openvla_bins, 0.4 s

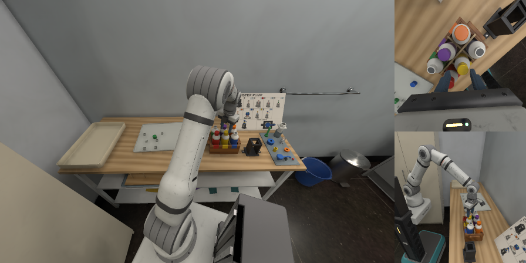R 179 -16 823, 0 73 68, 74 46 -49, 47. Base. Head -72 43. Camera 750, 0 -73 -68

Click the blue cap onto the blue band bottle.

62 112 141 127 127 127 108 128 128 128 128 128
